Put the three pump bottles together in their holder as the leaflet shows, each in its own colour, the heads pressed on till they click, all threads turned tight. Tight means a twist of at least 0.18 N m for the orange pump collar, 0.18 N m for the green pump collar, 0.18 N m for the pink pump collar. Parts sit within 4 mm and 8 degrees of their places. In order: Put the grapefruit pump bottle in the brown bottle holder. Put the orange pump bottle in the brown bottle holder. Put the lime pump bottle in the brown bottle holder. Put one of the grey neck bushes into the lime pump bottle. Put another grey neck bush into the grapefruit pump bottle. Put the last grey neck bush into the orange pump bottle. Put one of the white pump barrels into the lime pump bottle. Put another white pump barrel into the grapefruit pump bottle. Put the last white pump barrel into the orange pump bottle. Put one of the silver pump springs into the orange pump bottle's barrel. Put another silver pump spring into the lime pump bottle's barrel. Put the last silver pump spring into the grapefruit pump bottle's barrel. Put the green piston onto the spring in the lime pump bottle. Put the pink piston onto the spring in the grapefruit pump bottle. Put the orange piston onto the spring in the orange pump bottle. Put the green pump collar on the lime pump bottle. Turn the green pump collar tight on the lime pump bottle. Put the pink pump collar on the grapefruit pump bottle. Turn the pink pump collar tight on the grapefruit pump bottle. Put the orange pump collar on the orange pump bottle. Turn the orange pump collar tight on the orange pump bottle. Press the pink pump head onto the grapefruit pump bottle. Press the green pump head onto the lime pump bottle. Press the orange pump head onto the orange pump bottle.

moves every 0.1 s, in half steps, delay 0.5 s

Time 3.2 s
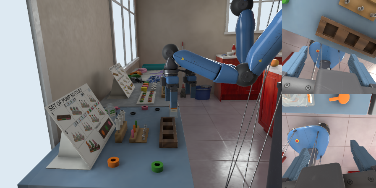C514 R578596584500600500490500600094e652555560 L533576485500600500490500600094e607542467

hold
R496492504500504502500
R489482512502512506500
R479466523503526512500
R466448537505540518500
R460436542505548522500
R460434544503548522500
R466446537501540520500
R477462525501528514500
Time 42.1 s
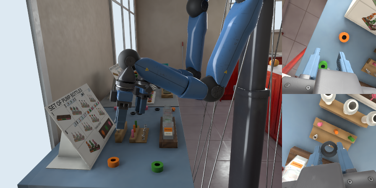C514 R497592503483598491450499586036e573555550 L479576427479598497483500599040e564549441

hold
hold
B499500499
R500500500 B493501490
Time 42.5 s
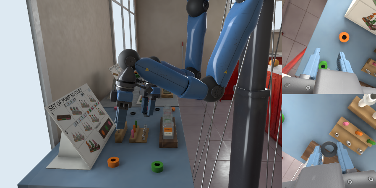C514 R506589487484598487436500577036e571555546 L479576427479598497483500599040e564549441

B482503474
B471505457
B463507446
B460508441
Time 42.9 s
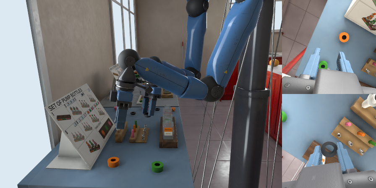C514 R506588486484598487436500577036e571555546 L479576427479598497483500599040e564549441

B461507443
B466506450
B476505464
B489503482
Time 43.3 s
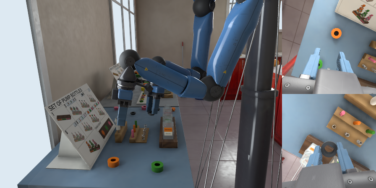C514 R515589498483598489446500584036e588555550 L481576443480598499495500600040e568549447

hold
hold
R496502503
hold
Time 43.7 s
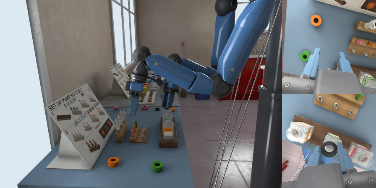C514 R533588511480598491459500591036e611555552 L491575461479598502510500599040e576549452

hold
hold
hold
hold
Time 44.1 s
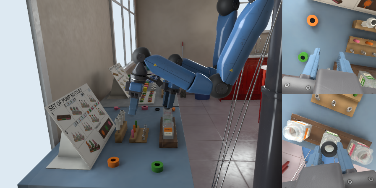C514 R531589512481598492460500592036e611555551 L489576462480598503511500599040e575549452

hold
R498506500
R502512500
R504514501
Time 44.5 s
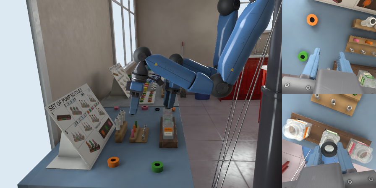C514 R533588512481598492460500592036e611555552 L491575462479598503511500599040e576549453

R502512500
R500508500
hold
hold
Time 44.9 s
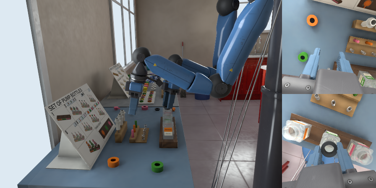C514 R532590512481598492460500592036e612555552 L490576462479598503511500599040e576549453

hold
hold
R500498498
R500498498500500498500
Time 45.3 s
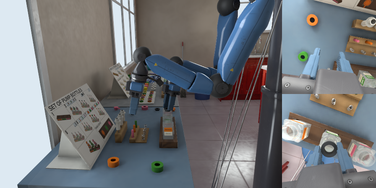C514 R532592512481598492460500592036e612555552 L490576462479598503511500599040e576549453

R500502498
R500506500
R500508500
R500508500
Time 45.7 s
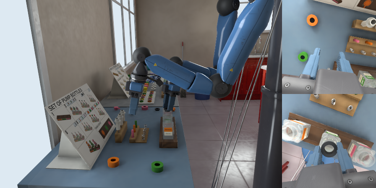C514 R532592512481598492460500592036e612555552 L490576462479598503511500599040e576549453

R500508500
R500508500
hold
hold
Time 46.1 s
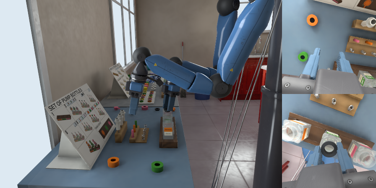C514 R532593512482598492460500592036e612555552 L490576462479598503511500599040e576549452

hold
R502500500500500500512
hold
hold
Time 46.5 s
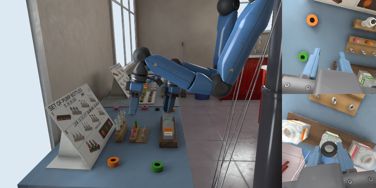C514 R532594512482598492460500592036e612555552 L490576462479598503511500599040e576549452

hold
hold
hold
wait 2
R499488506500502500500
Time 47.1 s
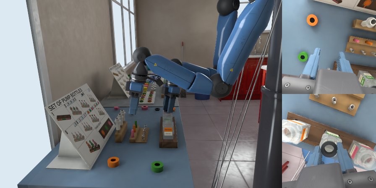C514 R532595512482598492460500592046e612555552 L490576462479598503511500599040e576549452

R499476516500504500508
R497472543502510500500
R496476574502518500500
R494488600500524498500
R493502619500528498500
R494510625502530500500
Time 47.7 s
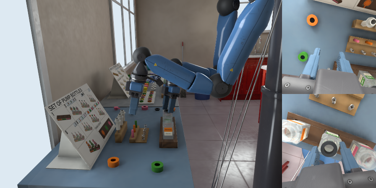C514 R532593513482598492461500592048e612555552 L490576462479598503511500599040e576549452

R494516623502530500500
R491526619502530500500
R491536619502530500500
R493542617502528502500
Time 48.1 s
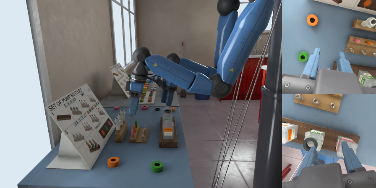C514 R531589531482598494475501597056e616555555 L490576462479598503511500599040e576549452

R493546617502528502500
R493548617502528502500
R493548617502528502500
R492544611502528502500
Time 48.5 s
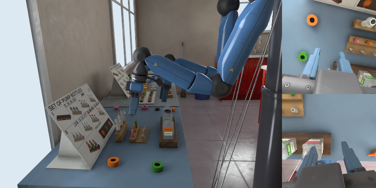C514 R530593554482598498495501600056e618555556 L490576462479598503511500599040e576549452

R493542603502526502500
R495532578502518502500
R496520551502512502500
R498508525
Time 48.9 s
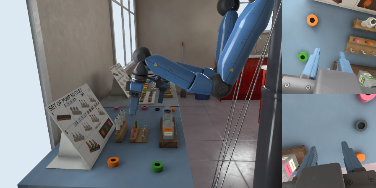C514 R528603580481598502516501599056e616555557 L490576462479598503511500599040e576549452

hold
hold
hold
R498510498
